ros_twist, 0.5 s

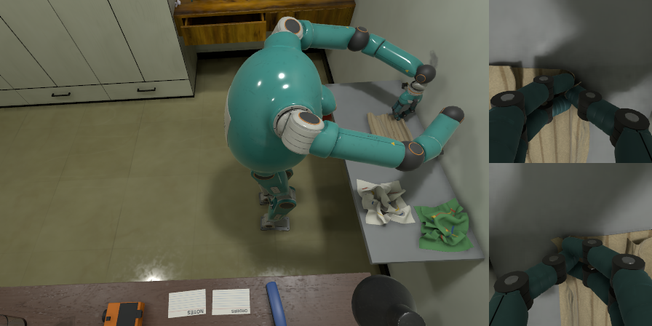R 571 -110 846, 0 0 -100, -100 0 0, 0, tips 0 -1 144, 12 1 145, -12 0 146. L 560 101 847, 0 -3 -100, 100 0 0, 0, tips 0 4 146, 12 -5 146, -12 -6 147. Base. Camera -124 -741 1840, -3 53 -85, 100 -2 -5

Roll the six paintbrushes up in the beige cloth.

right_twist: {linear: {x: -0.001, y: 0.000, z: -0.004}, angular: {x: 0.00, y: 0.00, z: 0.00}}
right_gripper: {position: 0.000}
right_thumb: {thumb_x: 0.000, thumb_y: 0.000, thumb_z: 0.000}
right_index: {index_x: 0.000, index_y: 0.000, index_z: 0.000}
right_middle: {middle_x: 0.000, middle_y: 0.000, middle_z: 0.000}
left_twist: {linear: {x: 0.000, y: 0.000, z: -0.003}, angular: {x: 0.00, y: 0.00, z: 0.00}}
left_gripper: {position: 0.000}
left_thumb: {thumb_x: 0.000, thumb_y: 0.000, thumb_z: 0.000}
left_index: {index_x: 0.000, index_y: 0.000, index_z: 0.000}
left_middle: {middle_x: 0.000, middle_y: 0.000, middle_z: 0.000}
cmd_vel: {linear: {x: 0.000, y: 0.000}, angular: {z: 0.000}}
